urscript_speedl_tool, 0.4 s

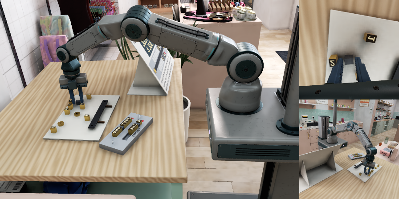R -356 597 1077, 0 100 0, 99 0 11, 25. Base. Camera 629, -3 49 87, 100 6 0

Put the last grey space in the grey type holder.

speedl(in_tool([0.000, 0.000, 0.003, 0.00, 0.00, -0.01]), a=5)
rq_move(232)
set_base([0.000, 0.000, 0.000])
